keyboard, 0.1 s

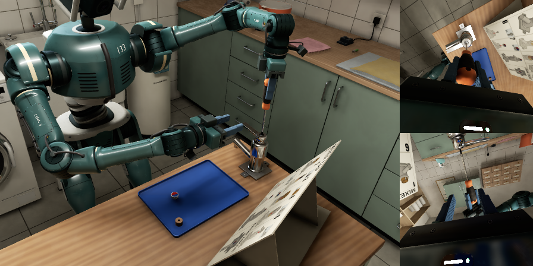R 124 565 867, 80 6 60, -60 0 80, 50. L 237 506 959, -1 100 -2, 1 -2 -100, 32. Base. Camera 821, 3 57 82, 100 -5 0

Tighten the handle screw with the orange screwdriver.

L> d1 s1 q12 x4
